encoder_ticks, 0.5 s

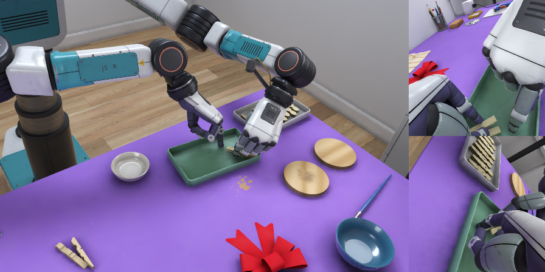R joints 89 -2 -86 72 57 -67 8, 596 186 786, 21 -29 -93, 45 88 -17, 0, tips 33 78 94, 30 108 116, 5 29 74, -8 26 69, -19 28 64. L joints 69 33 -32 50 85 -90 -44, 652 260 784, -27 -21 -94, -59 81 -1, 0, tips 16 -40 121, 16 -60 122, 6 -34 81, -8 -29 70, -16 -30 60. Torso joints 253. Camera 1066 -221 1357, -56 51 -66, 61 79 9
3065,2020,1066,2866,2702,1287,2137,0,33,78,94,30,108,116,5,29,74,-8,26,69,-19,28,64,2835,2425,1687,2621,3020,1023,1551,0,16,-40,121,16,-60,122,6,-34,81,-8,-29,70,-16,-30,60,253

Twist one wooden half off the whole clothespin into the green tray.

3062,2007,1051,2841,2712,1269,2118,0,32,78,94,32,98,119,5,28,75,-9,26,69,-18,28,65,2851,2413,1684,2579,3016,1021,1528,0,18,-62,110,19,-39,114,7,-32,74,-8,-28,64,-16,-31,57,253
